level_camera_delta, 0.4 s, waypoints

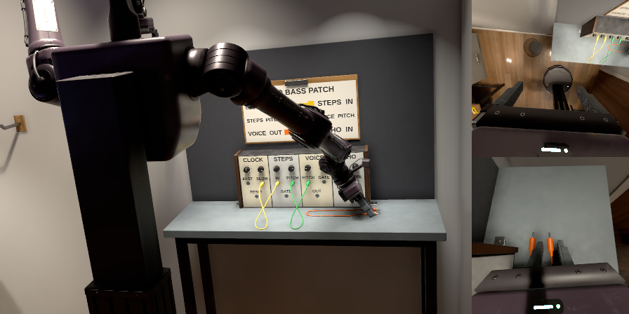R 376 624 1567, 54 84 -8, -15 0 -99, 28. L -314 61 1646, 0 100 0, 96 0 -26, 110. Base. Camera 640, -3 24 97, 99 10 0

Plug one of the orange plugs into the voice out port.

R500501500500500500472 L500500500500500500500 B500500500
